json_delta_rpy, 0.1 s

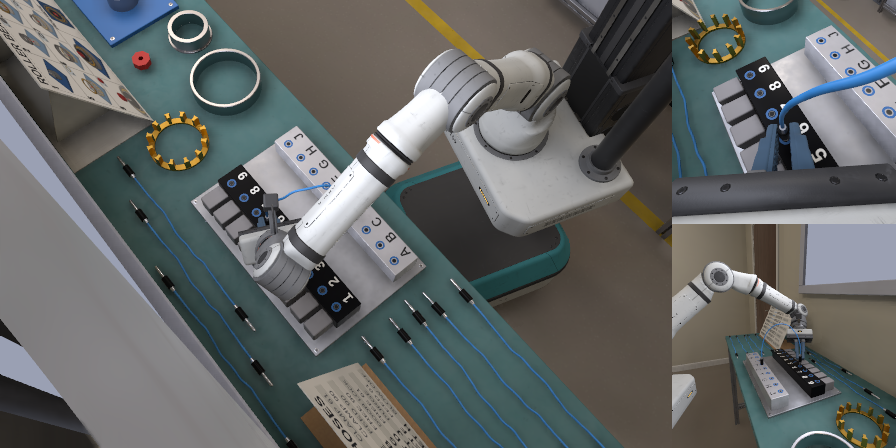R 642 78 91, -8 -68 -73, -99 13 -1, 12. Base. Camera 719 547 1195, -16 -35 -92, -93 37 2

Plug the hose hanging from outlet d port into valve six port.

{"arm": {"grip": 0.00}}
